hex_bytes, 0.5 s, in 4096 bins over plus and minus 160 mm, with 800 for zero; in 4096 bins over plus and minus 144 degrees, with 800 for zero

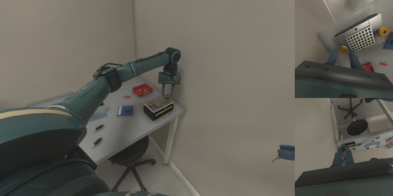R 341 267 136, -42 71 56, -81 -2 -59, 10. L 113 355 518, 0 100 0, -100 0 8, 35. Base. Head 36 37. Camera 457, 0 60 80, 100 0 0

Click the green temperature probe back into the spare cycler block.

800800800800800800FF28D68F77168007FD759ADF800800800800800
